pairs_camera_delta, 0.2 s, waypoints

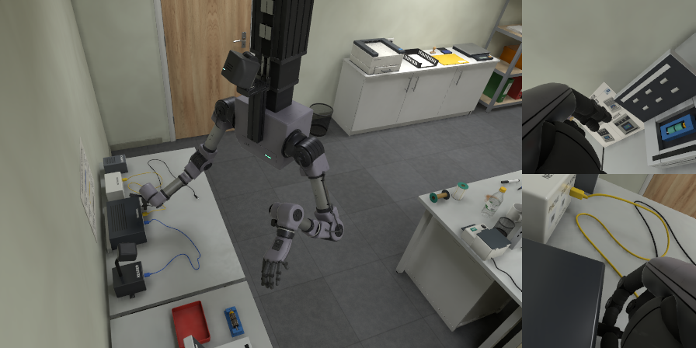R -643 182 2043, -25 80 54, -9 -58 81, 0, tips 15 37 108, 22 56 109, 5 45 63, -12 43 56, -28 40 51. L 55 356 1297, 16 94 31, 68 -33 66, 96, tips 15 12 123, 26 -105 124, 5 -106 125, -16 -106 122, -40 -102 103. Base. Camera 1535, 6 -76 -65

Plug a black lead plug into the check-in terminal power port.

R: position x=-5 y=+1 z=-3 rotation rx=-0.9 ry=-0.7 rz=+2.8 grip=+1 thumb thumb_x=+5 thumb_y=+20 thumb_z=-12 index index_x=-1 index_y=-20 index_z=-13 middle middle_x=+0 middle_y=+1 middle_z=-1 ring ring_x=+0 ring_y=-1 ring_z=+1 little little_x=+0 little_y=-1 little_z=+1 | L: position x=-1 y=+0 z=+0 thumb thumb_x=+0 thumb_y=+0 thumb_z=+0 | base forward=+0 left=+0 turn_left=+0.0
